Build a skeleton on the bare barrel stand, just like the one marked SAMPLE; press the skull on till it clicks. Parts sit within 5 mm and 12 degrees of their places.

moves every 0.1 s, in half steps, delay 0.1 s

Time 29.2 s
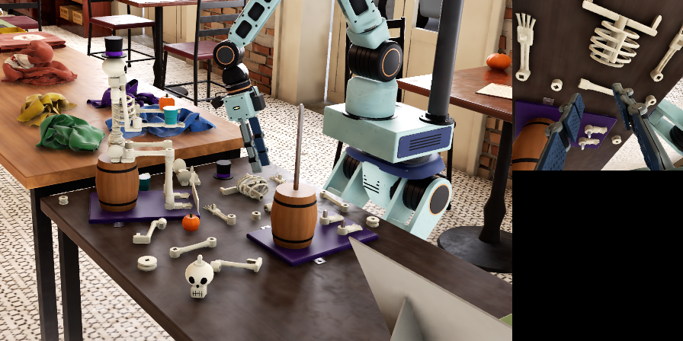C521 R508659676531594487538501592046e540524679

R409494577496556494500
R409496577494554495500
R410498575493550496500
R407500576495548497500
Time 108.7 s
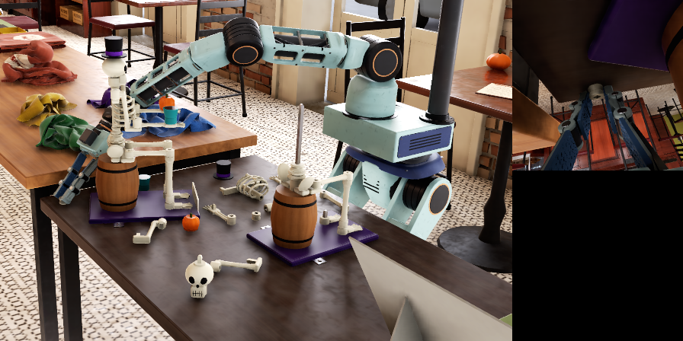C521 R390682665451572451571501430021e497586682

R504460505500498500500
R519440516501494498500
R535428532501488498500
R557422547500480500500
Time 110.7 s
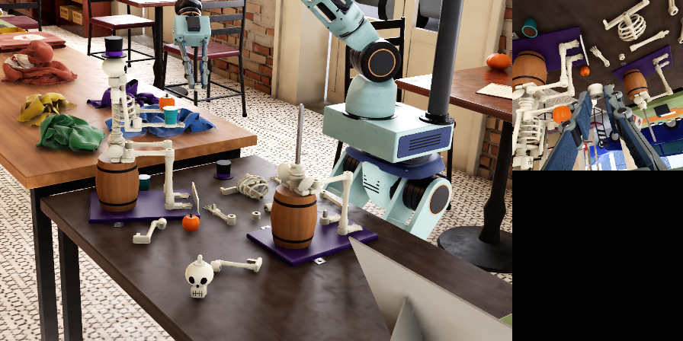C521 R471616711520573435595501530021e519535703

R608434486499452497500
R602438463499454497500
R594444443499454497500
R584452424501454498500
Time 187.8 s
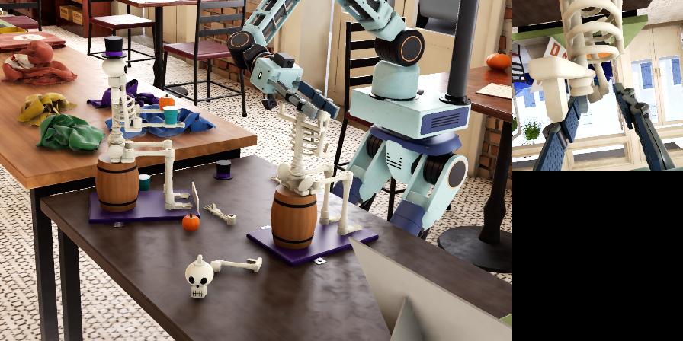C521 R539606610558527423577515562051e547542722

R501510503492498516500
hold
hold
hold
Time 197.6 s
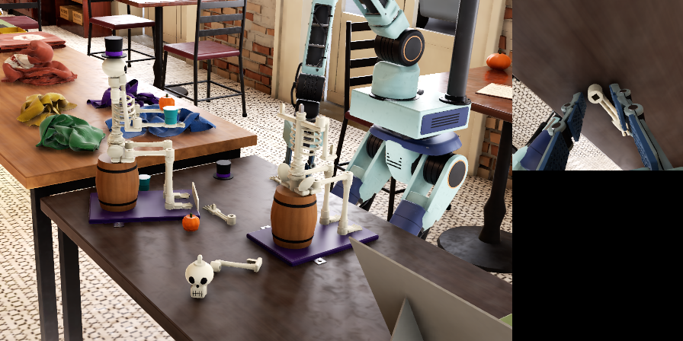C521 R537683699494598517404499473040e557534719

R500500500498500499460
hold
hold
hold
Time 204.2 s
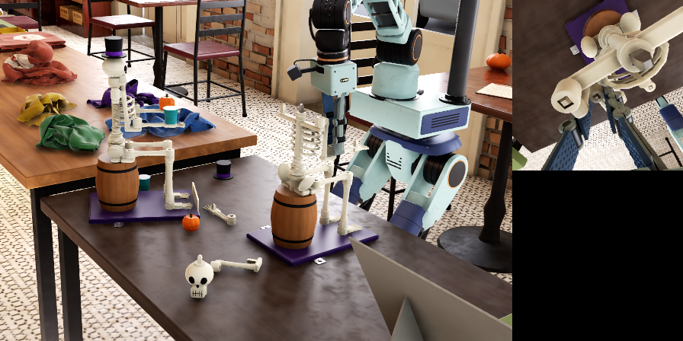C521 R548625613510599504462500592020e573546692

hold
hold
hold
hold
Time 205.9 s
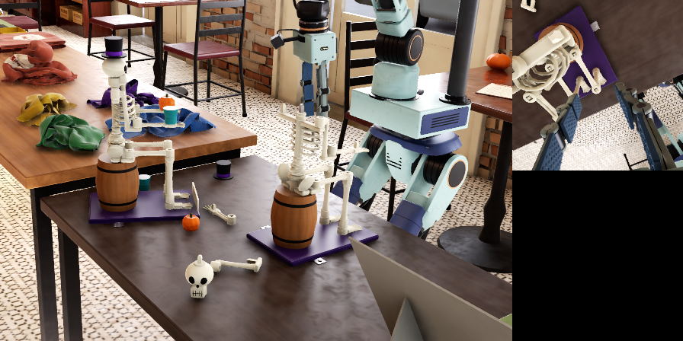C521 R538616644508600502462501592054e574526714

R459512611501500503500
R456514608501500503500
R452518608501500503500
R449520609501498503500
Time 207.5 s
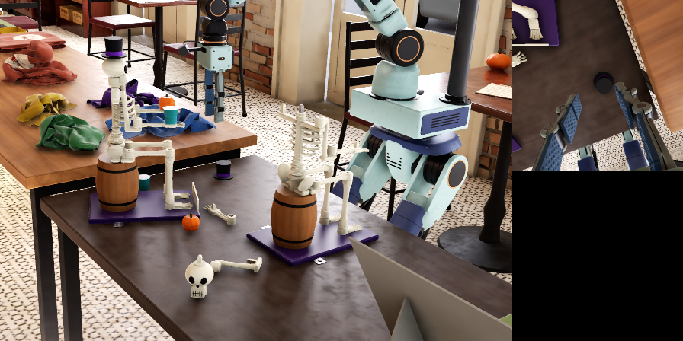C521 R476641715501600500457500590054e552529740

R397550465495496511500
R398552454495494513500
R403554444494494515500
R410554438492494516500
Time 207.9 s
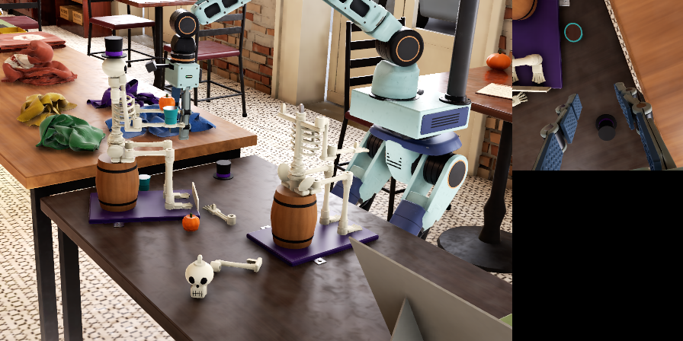C521 R454652707495600497453500588054e537547736

R422554438493496514500
R438552441494496512500
R458546451495498509500
R475534465
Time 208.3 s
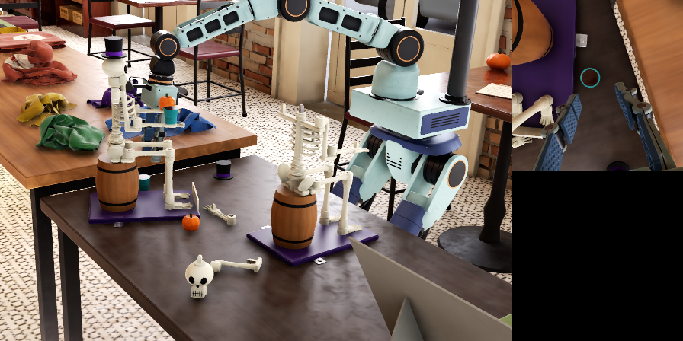C521 R438664695487599492450500587054e527568730

R489518481498500504500
R497506492
hold
hold
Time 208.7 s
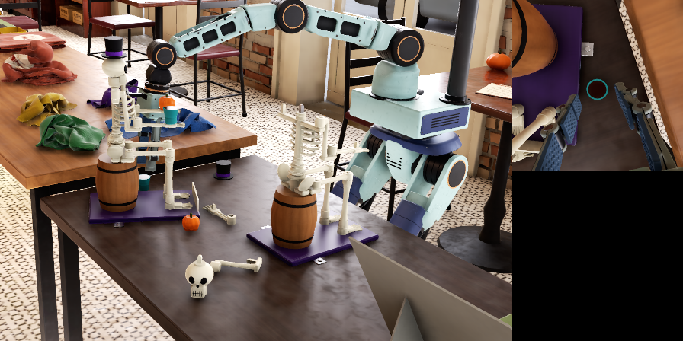C521 R436667692486599492450500587054e526575728

hold
hold
R498516499499500502500
R496534498
R496542498501500503500
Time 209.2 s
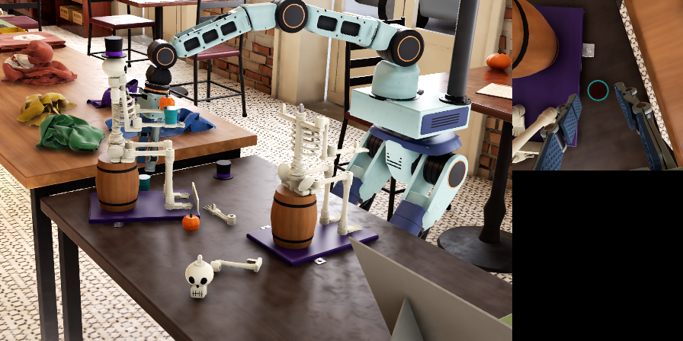C521 R436668692485598491450500587054e526575728

R495538497
R496530495
R495522497
R498510499
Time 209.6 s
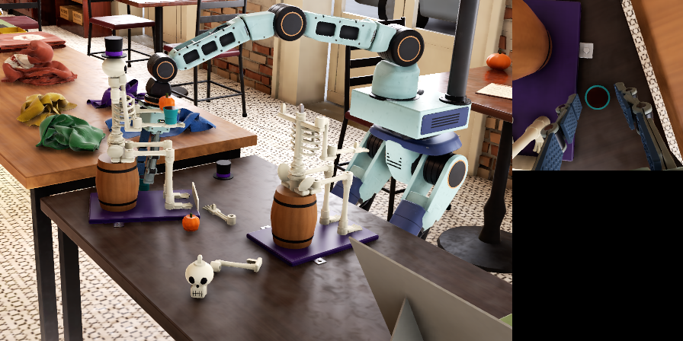C521 R435677691484598492450499587054e525581727

hold
hold
R500500500500500500476
hold
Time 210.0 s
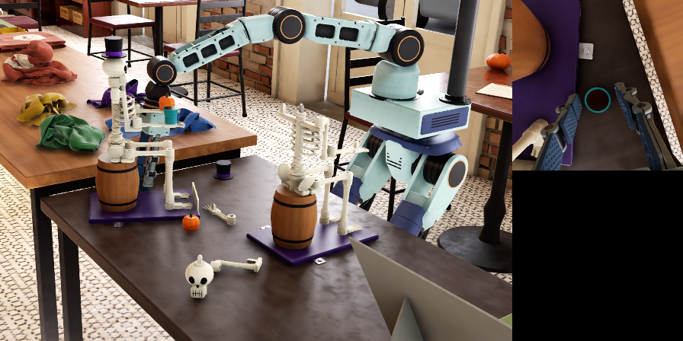C521 R435678691484598491450499587054e525582727

hold
hold
hold
hold
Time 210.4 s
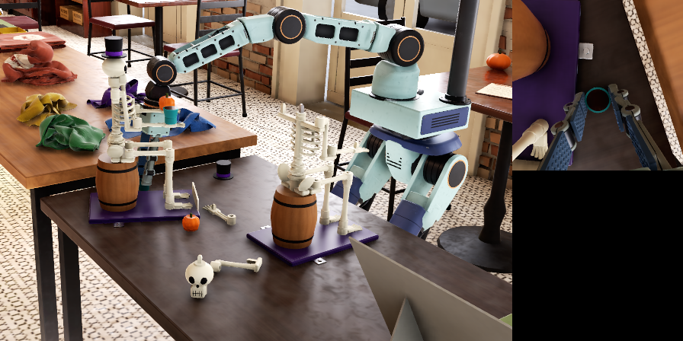C521 R435678691484598492450499587034e525582727

hold
hold
R499480506
R499458515500498500500
R506432523500494500500
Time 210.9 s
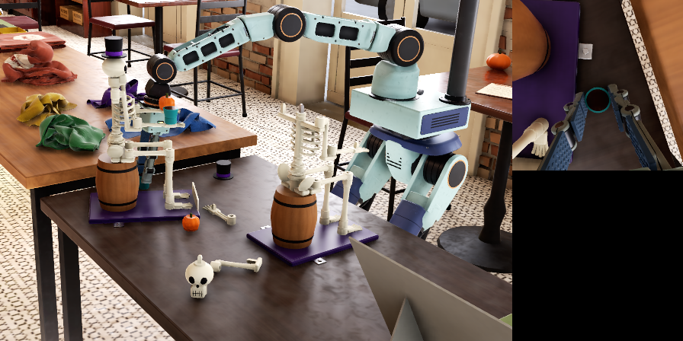C521 R435675692483598492450499587034e525581727

R520414526501490498500
R538400526502486496500
R553398523502484496500
R565400513505480496500
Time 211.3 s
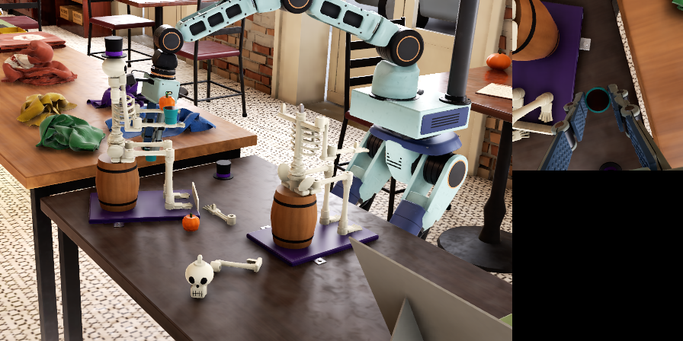C521 R440656698484598491443499582034e529563732

R573404506505478494500
R579412495505476494500
R588416487505474496500
R594424474505472496500
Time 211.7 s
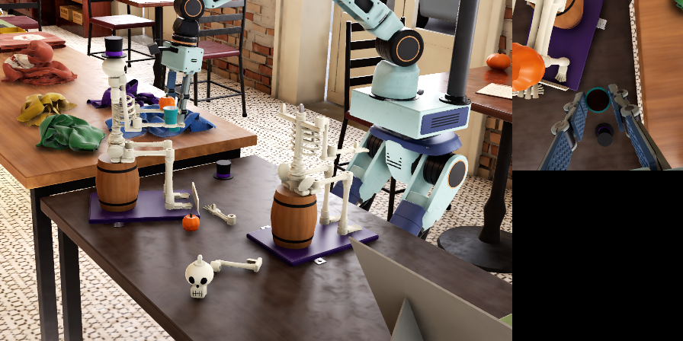C521 R457636698488599491430498571034e540542736

R594434465505472496500
R597442455503470495500
R598448449502470496500
R600456441504470497500
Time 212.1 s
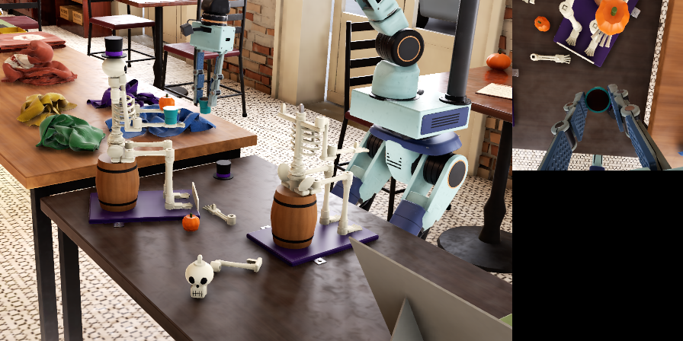C521 R477622690491599491416497555034e555528737

R601462435503470499500
R597470433500470500500
R596472430498470499500
R596476428497470501500
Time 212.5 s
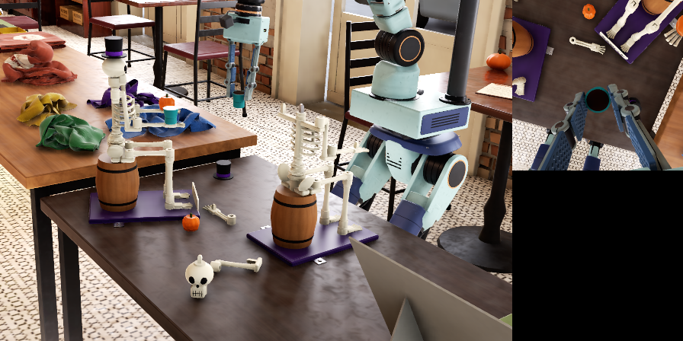C521 R499614676492599490406496534034e568520737

R594482427497470501500
R596484426496470503500
R595486425495472504500
R594488422494474504500e522492496
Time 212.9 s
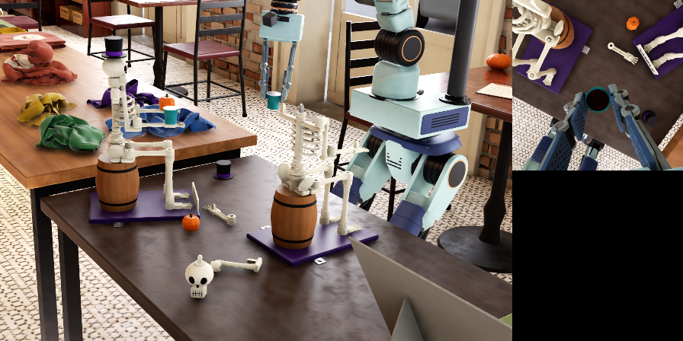C521 R519610661492599487401494513034e576516736

R595490420492474503500
R589494422492476503500
R591498423492478503500
R588502424495480502500
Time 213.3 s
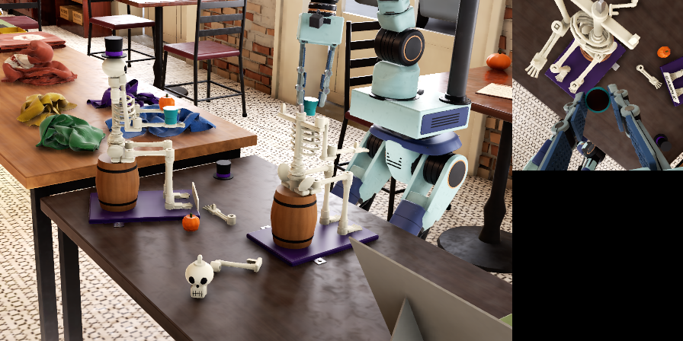C521 R540608643493598481401491495034e581515733

R582506427495484502500
R570512437495488502500
R558516449495490502500
R537520467
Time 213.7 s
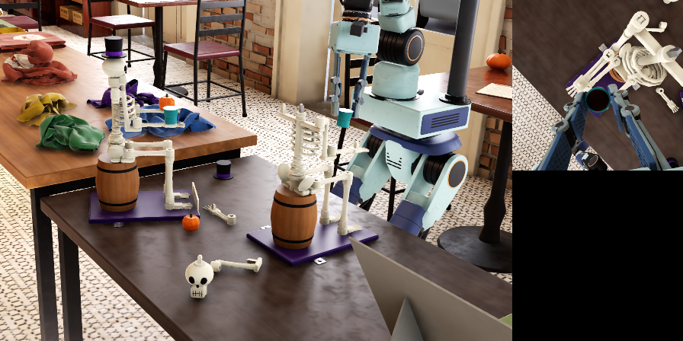C521 R557610629493597477402489484034e583516727

R522522480498498499500
R509514491
hold
hold
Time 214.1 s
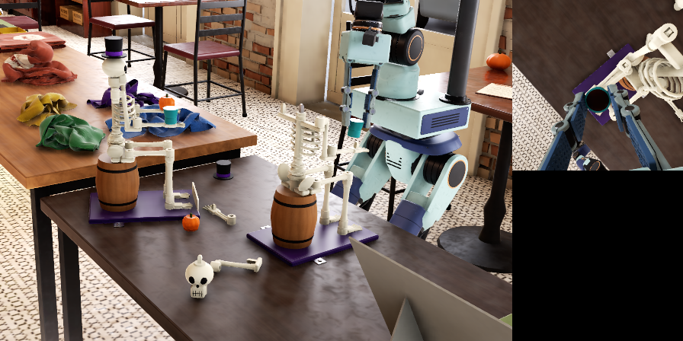C521 R561613625494597475402489482034e583518724

R507504504
R515510506
R513512505
R505514503501502498500
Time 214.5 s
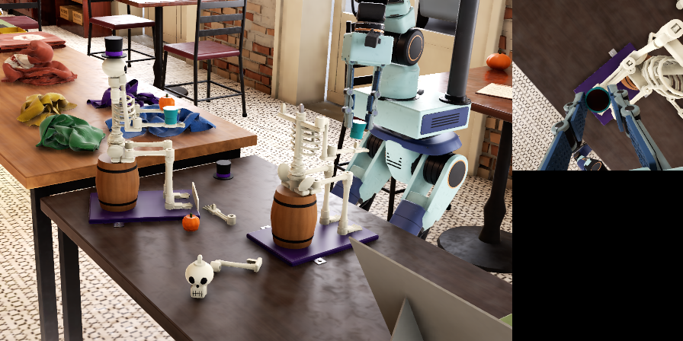C521 R563615626494597475402489482034e583517724

R500512500
R500510500
R500508500
R498510499
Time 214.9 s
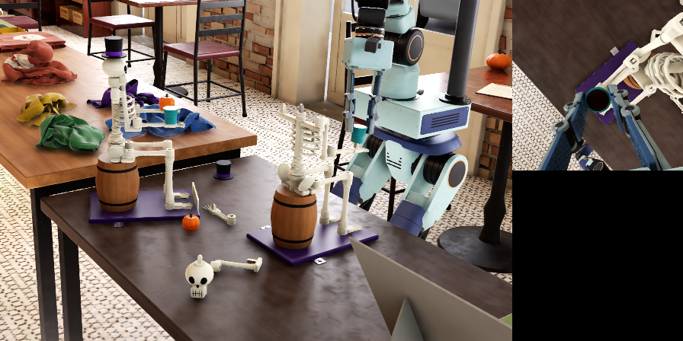C521 R563617626495597476402490483034e583518723

R496512498
R496510498
R498506499
hold
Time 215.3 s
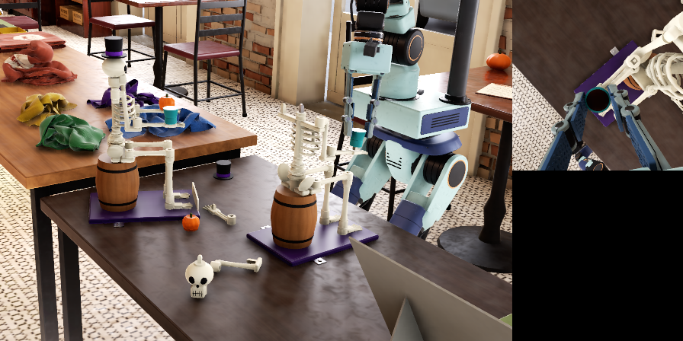C521 R562619626495597476402490483034e582518722

hold
hold
R498504499502492501500
R498506499502486501500
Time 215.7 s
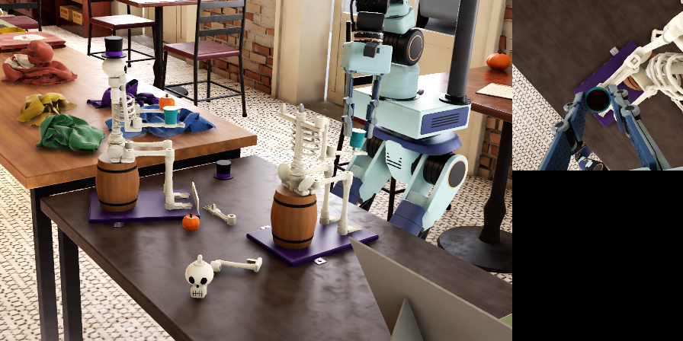C521 R562619626495597476402490482034e582518722

R498504499502484501500
R500502500502484501500
R501500498502484501500
R501500498502484501500
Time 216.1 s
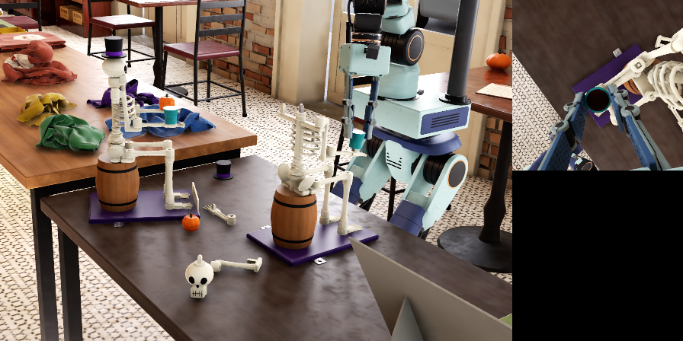C521 R562620625497597477405490471034e581519722

R500500500502484501500
R500500500501482503500
R500500500499482502500
R500500500502484501500
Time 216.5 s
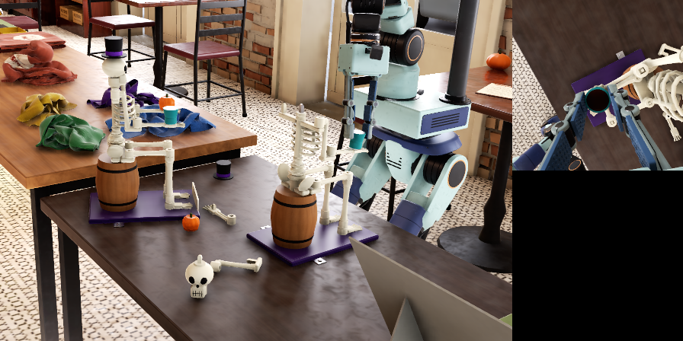C521 R562620625498597477410489458034e579520722

R500500500502484501500
R501500498502484501500
R500500500502484501500
R498500499502484501500
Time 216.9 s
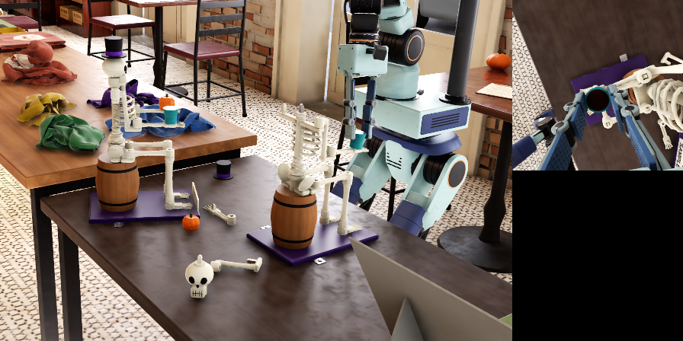C521 R562620625500598478416489448034e577521721

R500500500500484500500
R503500499500482500500
R500500500500500500500
hold
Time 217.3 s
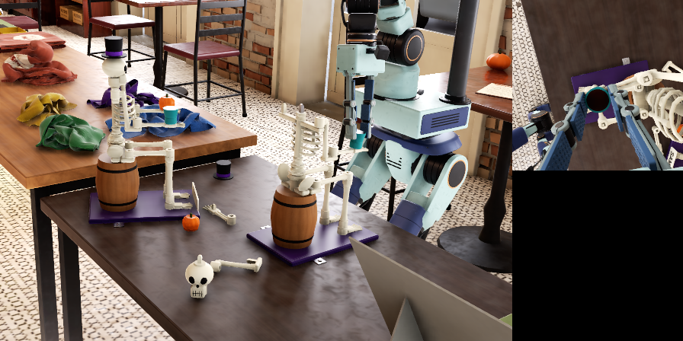C521 R562620625502598479422489439034e575522721

hold
hold
hold
R500500500500502500500
R504502502498518499500
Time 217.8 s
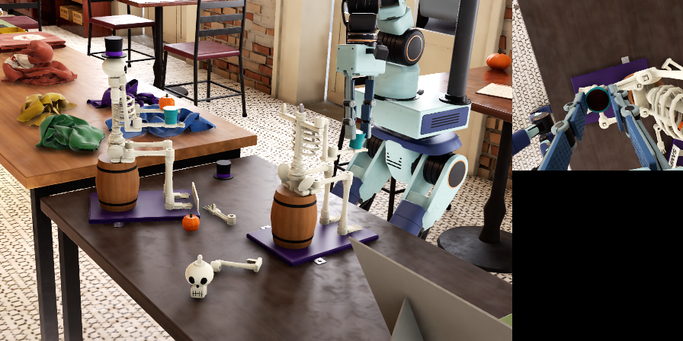C521 R562620625502598479419489442034e576521721

R504502505498534499500
R504504505498526499500
hold
R499504502
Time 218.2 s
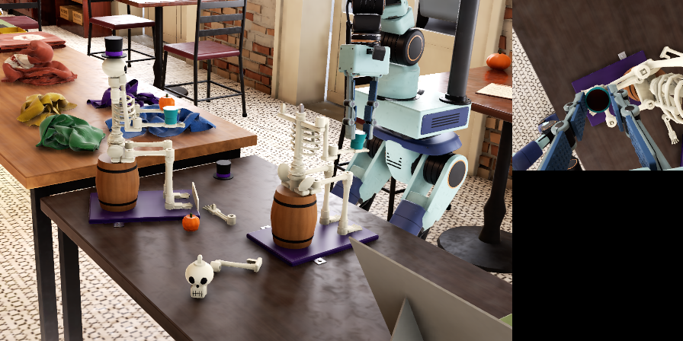C521 R563621626499597477411489456034e579520722

R500502500
hold
hold
R500500500500502500510
hold
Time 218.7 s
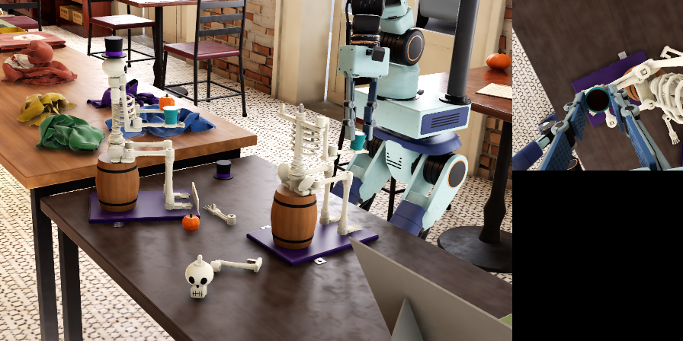C521 R563621626499597477411489456034e579520722

hold
hold
hold
hold
R500478500
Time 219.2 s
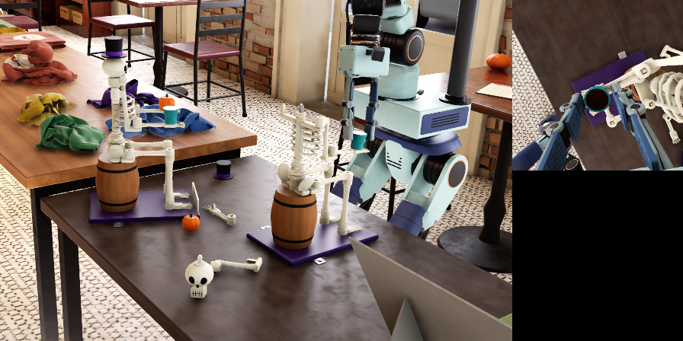C521 R563621626499597477410489457044e579520722

R500454500
R500426500
R500414500
R500422500
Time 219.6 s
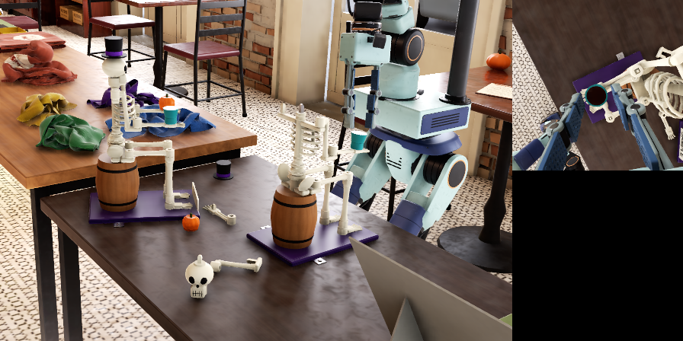C521 R563612626498597477410489457044e581518724

R500440500
R500468500
R500490500
hold
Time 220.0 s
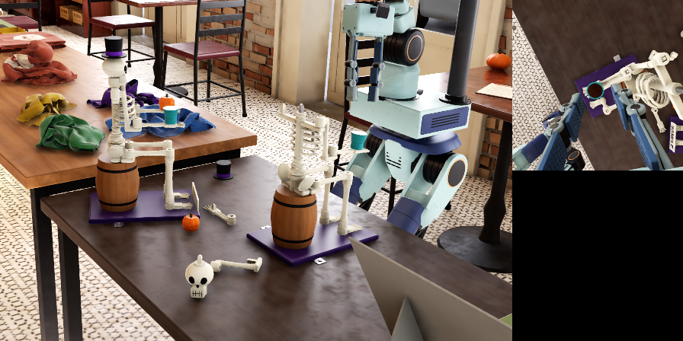C521 R563599626499597477410489457044e583516726

hold
hold
B507503500
B518509500
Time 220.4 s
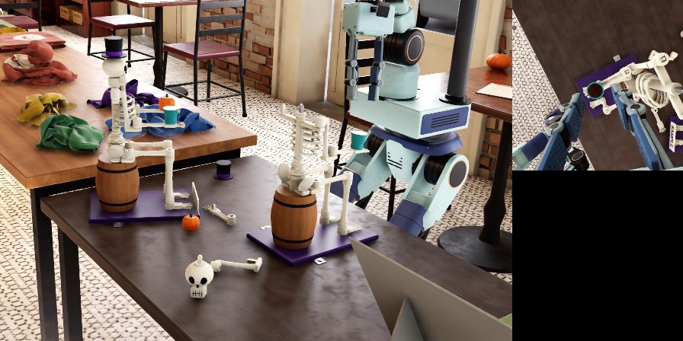C521 R563598626499597477410489457044e583517726

B530516499
B540521499
B549526499
B553528500
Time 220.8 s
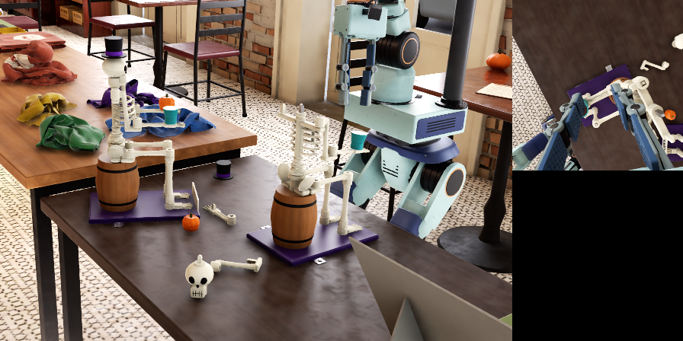C521 R556598612498597477410488457044e577516715

B554528500
B553527499
B547524499
B538520499
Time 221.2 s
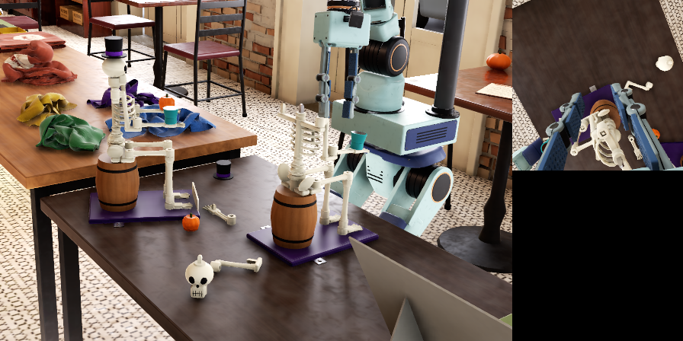C521 R543599588498597477410489457044e565517691

R501498503500498500500 B528515500
B517509500
R501498503500500500500
hold
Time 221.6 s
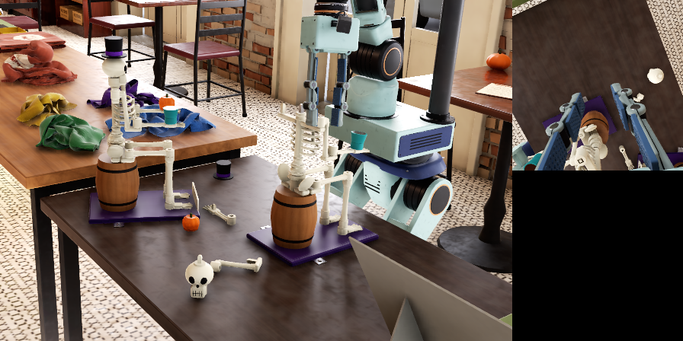C521 R537599577499598478411489457044e558517678

R502498501
hold
hold
hold
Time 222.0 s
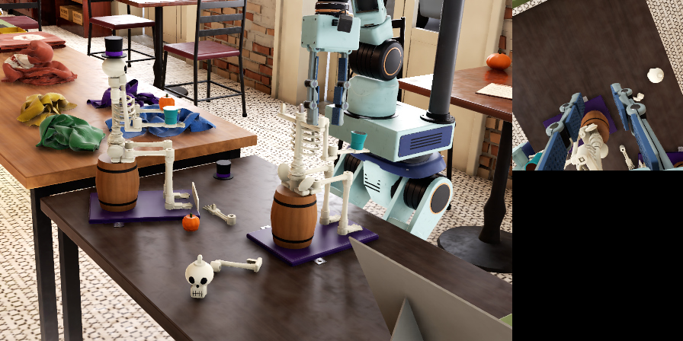C521 R538599578499597478410489457044e558517678

R485508503500496500504
R467522508498492499510
R450542510497488496500
R440558512496482494500
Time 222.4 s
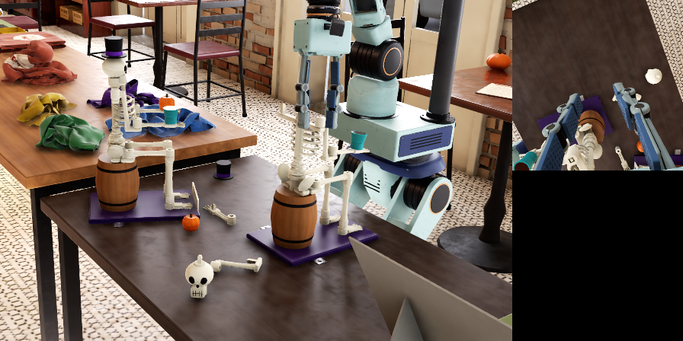C521 R533602579500597477412489453054e556517678

R432572510496474494500
R425580511495468493500
R423582510496464491500
R422586512497462489500
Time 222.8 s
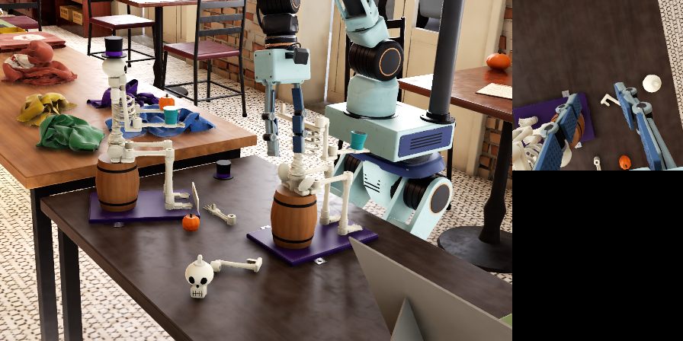C521 R518618581510596476423492436054e543523677

R426586509497460489500
R427586510496460491500
R429586511497460489500
R429590511498462490500
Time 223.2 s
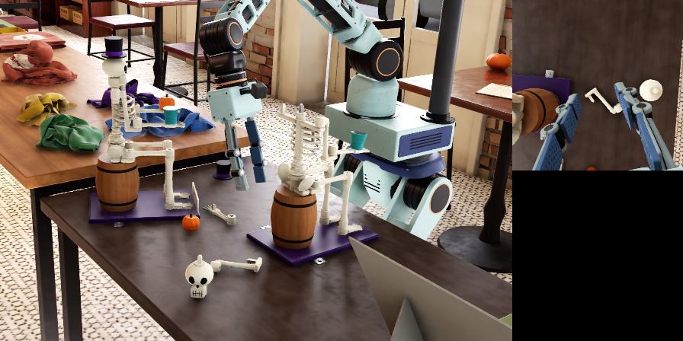C521 R501636584525594479445496416054e523541673

R430592509500464491500
R437590508499468493500
R447592507499474493500
R460582504500480496500
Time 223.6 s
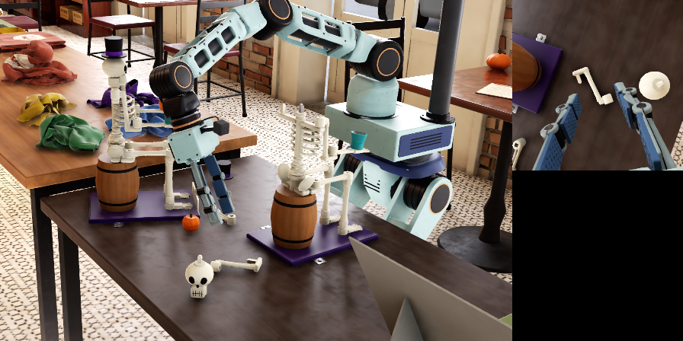C521 R487656586537592487469500405054e511567665

R478566500500488500500
R490550497499494502500
R496526498
hold
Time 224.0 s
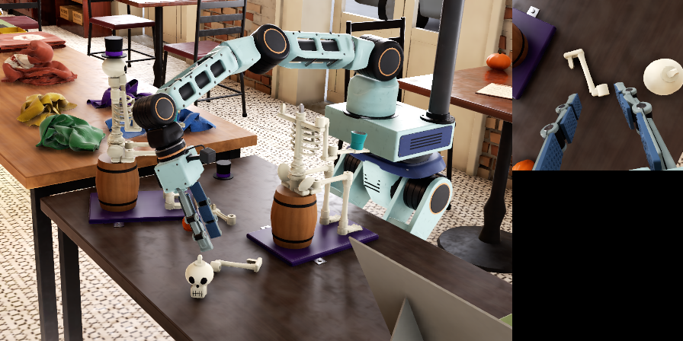C521 R483670586540591491477500403054e510585658

hold
hold
R507518499502502501500
R516538499
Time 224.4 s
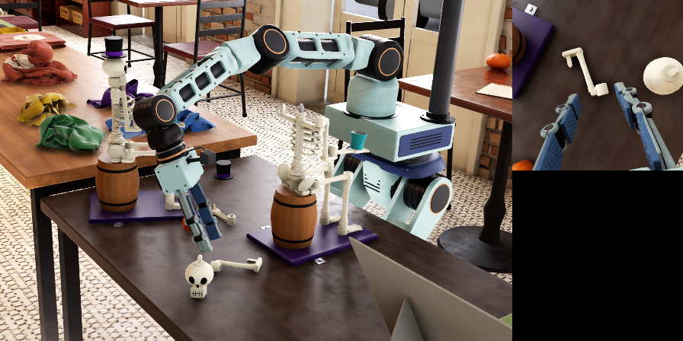C521 R482670586539591490476500403054e510586658

R521548498501502498500
R518544496
R513534496
R511522497
